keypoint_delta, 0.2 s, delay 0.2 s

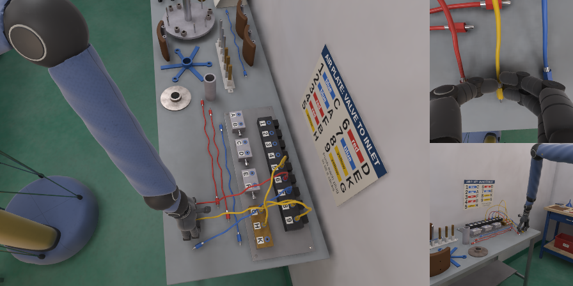R -92 1032 216, 13 99 0, 3 0 -100, 4, tips 0 -16 158, 15 6 159, -15 14 160. Base. Camera 1041, -1 88 47, 100 1 0

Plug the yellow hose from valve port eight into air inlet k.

R501470499499501496499501505t500504499i500497499m500496499 B500500500
